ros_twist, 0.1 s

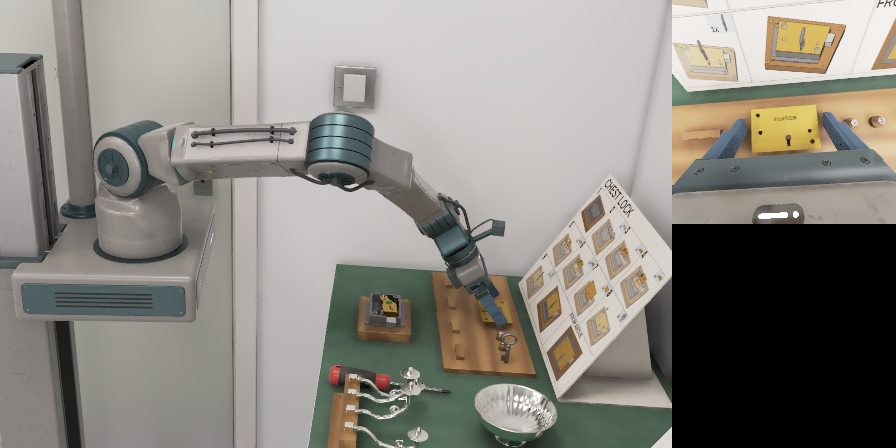R 730 44 33, 59 -6 -81, -9 -100 0, 101. Base. Camera 328 -1328 779, 6 92 -39, 100 -4 4

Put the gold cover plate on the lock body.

twist: {linear: {x: 0.003, y: -0.002, z: -0.004}, angular: {x: 0.00, y: 0.00, z: 0.00}}
gripper: {position: 0.101}
cmd_vel: {linear: {x: 0.000, y: 0.000}, angular: {z: 0.00}}
